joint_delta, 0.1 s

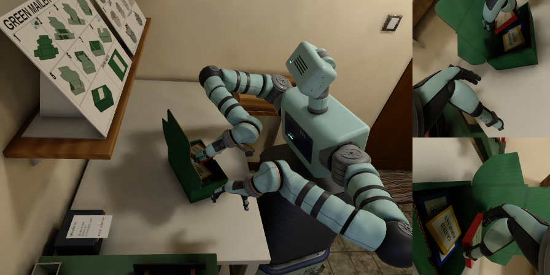R joints 117 37 -82 117 110 -140 121, 504 -41 129, 22 -59 -78, 94 35 0, 62, tips 14 1 105, 18 77 105, 3 74 105. L joints 98 91 -69 131 102 -64 51, 487 184 132, 0 0 -100, -80 60 0, 81, tips 12 10 103, 17 -89 104, 3 -90 105. Torso joints 119. Base. Camera 776 648 824, -29 -72 -64, -95 31 8

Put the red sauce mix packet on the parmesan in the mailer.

R490494493497487502504486t501523499i498481499m501499500 L500500500499500500500500t500499500i500499500m500500500 B500500500
